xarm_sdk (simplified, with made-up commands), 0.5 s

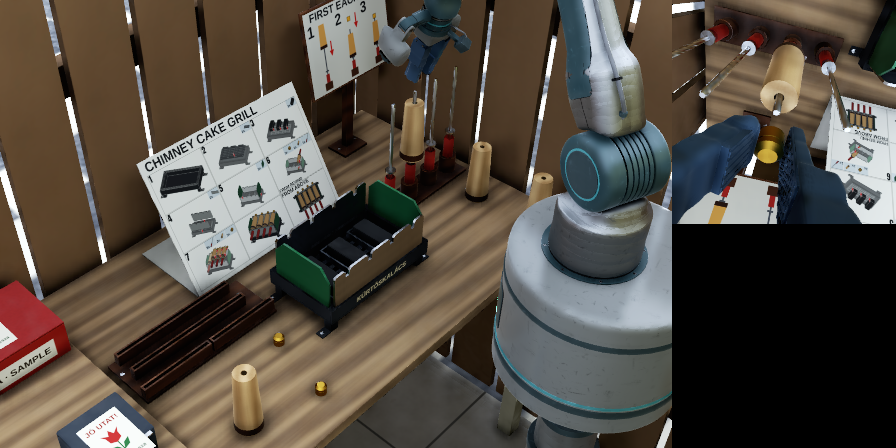R 473 -376 338, 28 -13 -95, 42 91 -1, 20. Base. Camera -3 1202 1325, 29 -70 -65, -92 -38 0
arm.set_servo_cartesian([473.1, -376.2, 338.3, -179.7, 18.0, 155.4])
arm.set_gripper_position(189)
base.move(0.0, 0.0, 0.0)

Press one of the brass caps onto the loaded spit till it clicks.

arm.set_servo_cartesian([472.4, -376.3, 299.8, -180.1, 17.4, 155.3])
arm.set_gripper_position(4)
base.move(0.1, 0.0, 0.0)
